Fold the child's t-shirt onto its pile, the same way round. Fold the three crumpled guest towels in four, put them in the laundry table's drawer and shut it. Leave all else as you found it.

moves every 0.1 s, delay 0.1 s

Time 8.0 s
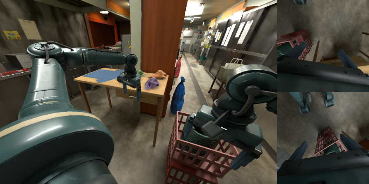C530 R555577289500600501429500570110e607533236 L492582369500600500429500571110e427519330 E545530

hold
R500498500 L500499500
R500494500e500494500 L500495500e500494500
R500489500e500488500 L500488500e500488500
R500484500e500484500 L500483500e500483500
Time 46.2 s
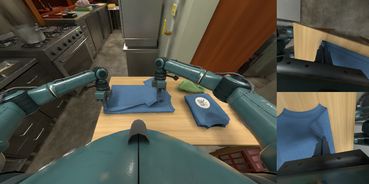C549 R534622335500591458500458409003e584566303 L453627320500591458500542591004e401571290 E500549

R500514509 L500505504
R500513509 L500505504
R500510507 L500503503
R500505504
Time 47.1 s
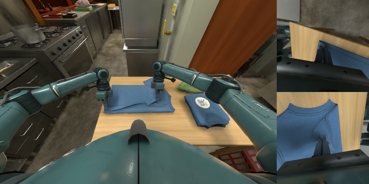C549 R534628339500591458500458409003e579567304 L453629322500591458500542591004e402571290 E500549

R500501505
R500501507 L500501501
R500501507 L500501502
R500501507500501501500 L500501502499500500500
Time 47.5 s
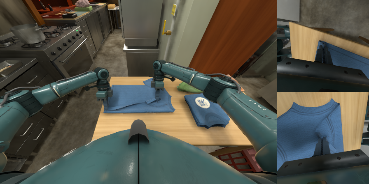C549 R534629342500591458500458409003e576567305 L453629322500591458500542591004e403571291 E500549

R500502507
R500502507500500500500 L501500501
R500501505500500500510 L501500501500500500503
R500500503500500500505 L500500502
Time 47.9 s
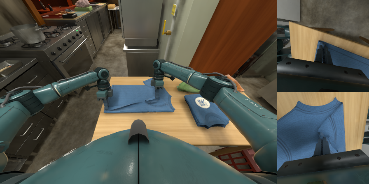C549 R534629345499591458500458409007e574567305 L454629323500590457500543590005e404571291 E500549

R500499503500500500504 L500499503500500500506
R500499503 L500499503
R500499503500500500507 L500499503500500500507
R500499504 L500499504
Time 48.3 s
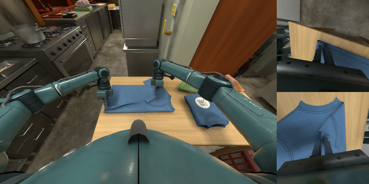C549 R534629346499591458500458409018e572566306 L453629324500590457500543590019e404571292 E500549

R500499504500500500507 L500499504500500500507
R500499504 L500499504
R500499503500500500505 L500499503500500500504
R500499503 L500499503
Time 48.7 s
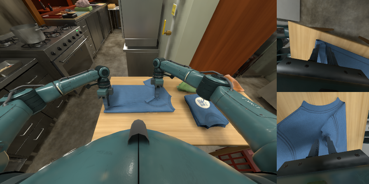C549 R534629348499591457500457409030e570566306 L453629326500590457500543590030e405571293 E500549

R500499502
hold
hold
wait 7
R500500500502500500500 L500500500502500500500
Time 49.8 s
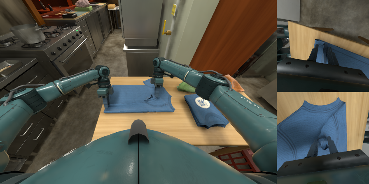C549 R534628348499591458500458409030e569565307 L453628326500590457500543590030e405571293 E500549

R499500500504500500503 L500500501504500500503
R499500501505500500500 L501500501505500499500
R500500501505500500500 L500501500506500499500
R500500501506500499500 L500501500507500500500
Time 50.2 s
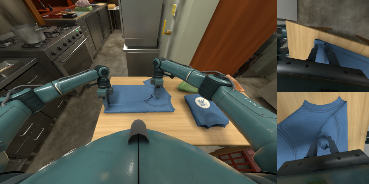C549 R533628348499593463500463407033e574566306 L454629326500593463500537593033e403571291 E500549

R499500501507500500500 L501500501507500500503
R499500502507500500500 L501500502507500500500
R499500503507500500504e510497499 L501500503507500500500
R499501503508500500500 L500500503508500500500
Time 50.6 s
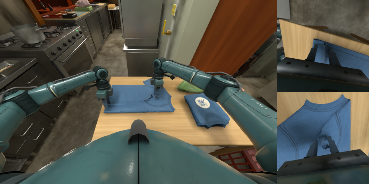C549 R533628349500596473500473404033e579565305 L454629327500596473500527596036e400570289 E500549

R500500503508500500504 L500500503508500500504
R500500503508500500500 L501501504509500500500
R499500504508500500500 L500501505509500500500
R499501505509500500500 L500500505509500499500
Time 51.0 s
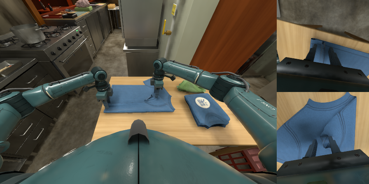C549 R533628351500599485500485401039e583565304 L454629329500599486500514599040e397570287 E500549

R499501506509500500504 L501500505509500499504
R499500507509500500500 L501500506509500500500
R500500507509499500500 L500500507509500500500
R500500507509499500500 L500500507510500500500
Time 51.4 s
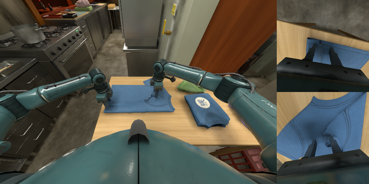C549 R532628353500600499500499400043e587565302 L454629331500600500500500600044e395570285 E500549

R500500508509500500500 L500500509510500500500
R500500512509500500500 L500500513509500500500
R500501516509500500503 L500501518509500500500
R500501520509500500500e497496503 L500501522509500500500
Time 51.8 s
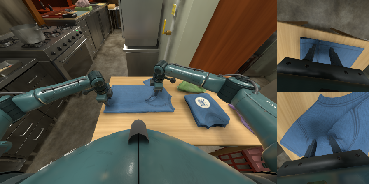C549 R532628358500599513501513401043e588565302 L454629336500599515500485599044e394570284 E500549

R500501523509500500500e495497503 L501500523509500500500e503498504
R499499522508500500500 L500498522
R500499519507500500500 L500497519501500500497
R501496518506500500500 L500494518499500500500
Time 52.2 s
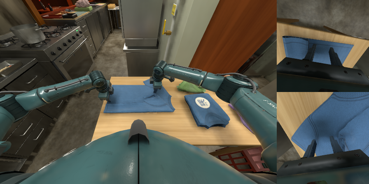C549 R532628367500597525501525403046e586564303 L454629346500597524500476597044e396570286 E500549

R501493516505500500500 L500491517498500500496
R501490514504500500500 L499489516498500500500
R501488513504500500500 L500488514497500500500
R501487512504500500500 L499488513
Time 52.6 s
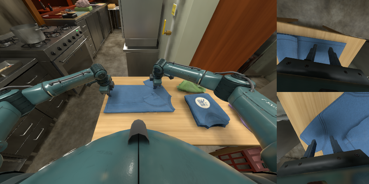C549 R533625374500595532501532405046e585563304 L454625353500598521500479598038e400568290 E500549

R501487511503500500500 L500488513498500500497
R502488509503500500500 L499489511498500500500
R502489508503500500500 L500489510499500500500
R501493505 L499494505
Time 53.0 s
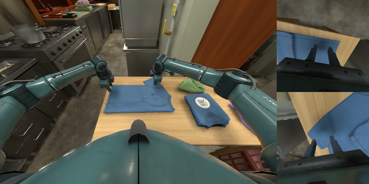C549 R533619379500593537501537407046e585561304 L454619358500598518500482598035e403565294 E500549

hold
L500500500
hold
hold
hold
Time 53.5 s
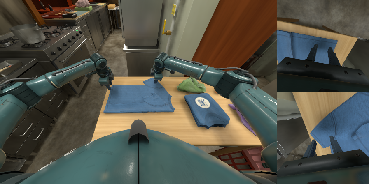C549 R533618380500593538501538407046e585560304 L454618359500598518500482598035e403565294 E500549

R500500501500503502500 L500500502499500500500
R500500503499506504500 L500500505498500500500
R500501505499507505500 L500501507497500500500
R499500505500508505500 L500501508497500500500
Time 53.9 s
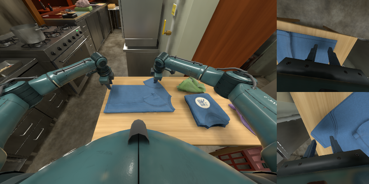C549 R533618381498593537492537407046e584561305 L454618361500599515500485599035e405565295 E500549

R499500505499509506500 L500501508497500500500
R498500506499510506500 L500501508497500500500
R498501507499510506500 L499502509497500500500
R499501507499511507497 L500502509497500500500
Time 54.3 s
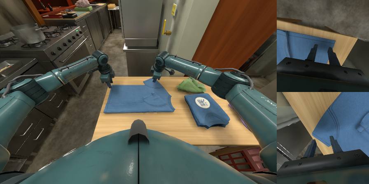C549 R533618383495593536475534409046e582562305 L453619365500599510500490599035e410564298 E500549

R500501507499512508500 L500503509497500500500
R499501507499512508500 L500504509497500500497
R498501508499512508500 L500504508496500501500
R498501508500512508500 L500504507496500501500
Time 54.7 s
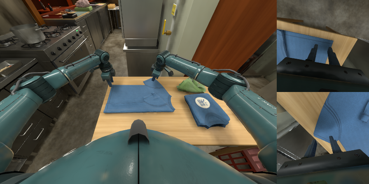C549 R532619387490593536455528415043e580563305 L453621369500600504500496600032e416564301 E500549

R499502508499513508500 L500504506496500500500
R498502508499513508500 L500504505497500500500
R498502509499512508500e494499502 L500505505
R499502509499512507500 L499507505
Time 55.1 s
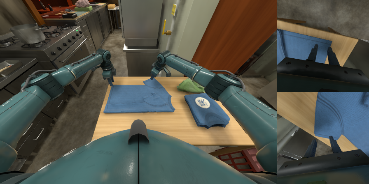C549 R532620390486592537436520425043e577564306 L453623371500600500500500600032e421563303 E500549

R498502508499511507500 L500508504
R498503507499511507500 L500508503
R499504507499511507500 L500509503
R498507507499510507500 L500509503
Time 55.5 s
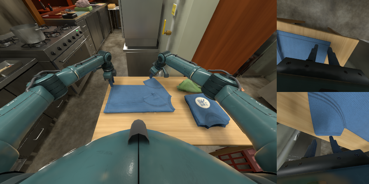C549 R531621394482591538423511437043e574565306 L453626373500600500500500600032e424564304 E500549

R498512507498509506500 L500508503
R499516506497508505500 L500508502
R498516505498507504500 L500508501
R499514505499506504500 L500506501
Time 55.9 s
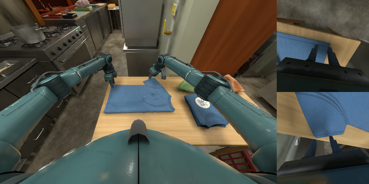C549 R530627396479591537415502447043e567567306 L453630374500600500500500600032e426566304 E500549

R500509503499503502500 L500503500
hold
hold
L500500500
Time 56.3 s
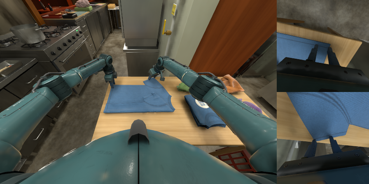C549 R530630397479591537414500450043e564567307 L453631374500600500500500600032e426566304 E500549

hold
hold
R499501498 L500501499
R499502495 L500502497
R499503494 L500503497
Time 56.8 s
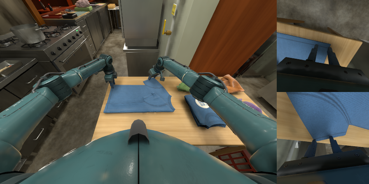C549 R530630396479591537414500450043e566568306 L453631373500600500500500600032e426566304 E500549

R499503497 L500503499
R499503500 L500504500
R499503501 L500504500
R499502501 L500503500
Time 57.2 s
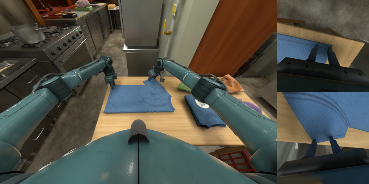C549 R530631396479591537414500450043e566569306 L453633373500600500500500600032e426567304 E500549

R499502501500501500497 L500503500
R499502502 L500504500
R499503502 L500504500
hold
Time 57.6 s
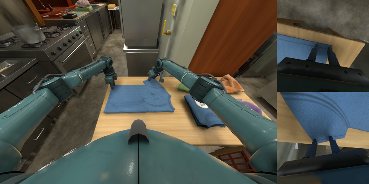C549 R529632397479591537413500450040e564568306 L453633373500600500500500600032e426567304 E500549

R500504501 L500505500
hold
L500504500
R500504500500500500503
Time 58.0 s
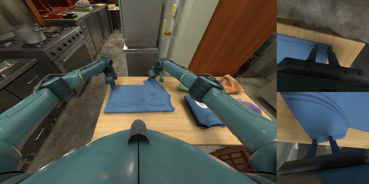C549 R529632397479590537413500450040e564568307 L453633373500600500500500600032e426567304 E500549

hold
L500505500
R500504500499500500497
R500505500499500500494 L500504499500500500496
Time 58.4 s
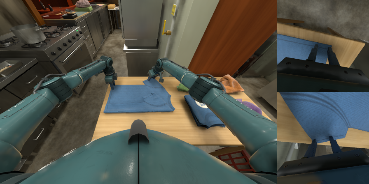C549 R529632397479590537413500450040e564568307 L453633373500600500500500600032e426567304 E500549

hold
R500505499500500500495 L500505499500500500496
R499505499 L500505498
R499505499499500500494 L500504498499500500496
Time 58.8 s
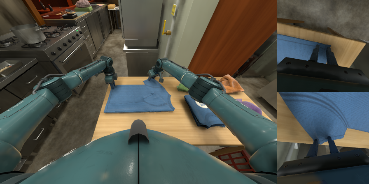C549 R529632397479590538413500450032e564569306 L453633373500600501500499600024e426568304 E500549

L500505497
R499505499499500500495 L500505498500500500496
L500504497
R499505498499500500495 L499505497499499499496
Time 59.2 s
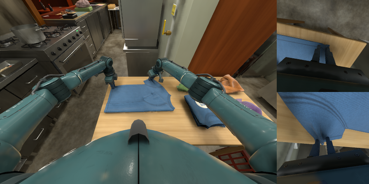C549 R528632397479590537413500450021e564569306 L454633372500600501500499600016e425568303 E500549

L499505497
R499505499500500500494 L499505498500500500497
L499505497
R500505499499500499497 L499505497499500500497
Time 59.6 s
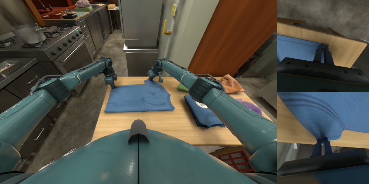C549 R528632396478590538413500450011e564569306 L454633371500600501500499600010e423568303 E500549

R499505498 L499505497
R499505498499500500495 L499505497
hold
R500505499 L499505497
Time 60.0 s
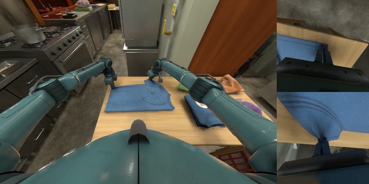C549 R527632396478590537413500450003e564569306 L454633370500600500500500600005e423568303 E500549

hold
hold
L499504499
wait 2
R500506499
hold
R500505499
R500502499499501499500 L499503499500500500500
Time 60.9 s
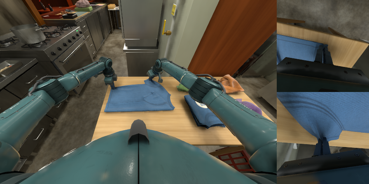C549 R527632396478590537413500450003e564569306 L454633370500600500500500600005e422568302 E500549

R500497498500502499500 L499502499501500501500
R500492498500504500500 L499500499502500501500
R500489497500505500500 L499498498503500500500
R500486496501505500500 L500497498503500500500
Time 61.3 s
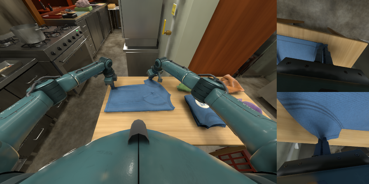C549 R527629395481590538411500455003e568569306 L453633369500600503500497600005e420569301 E500549

R500486495501505500500 L500496499504500500500
R502486493501505501500 L500495499504500500500
R501485491501506501500 L499495498504500499500
R501485488501507500500 L500495497504500499500
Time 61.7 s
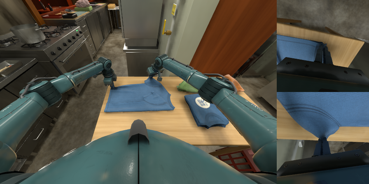C549 R527622391483590541407500462003e575568305 L453630369500600509500491600005e415569299 E500549

R501485486501507500500 L500496497504500500500
R501486484501506500500 L500496497505500500500
R501487482501507500500 L500496496505500500500
R501488480501507501500 L500495496505500500500
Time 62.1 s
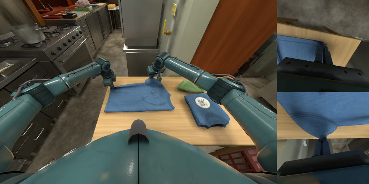C549 R528615384488589545404501472003e583568303 L453628367500599517500483599005e411569297 E500549

R502489478501507501500e518498494 L500496495505500500500
R502490475501508500500e517498494 L500497495505500500500
R501492474502508500500e514500494 L499497494505500500500
R501495473501508500500 L500498494505500500500
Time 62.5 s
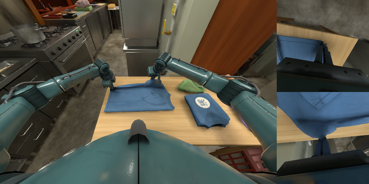C549 R528611374492587548401500484003e591567300 L453627365500597524500476597005e406569294 E500549

R502496473501508500500 L500499494505500500500
R502498473501508500500 L500499494506500500500
R502500472501508500500 L500499494506500500500
R502503472502508500500 L500500494505500500500
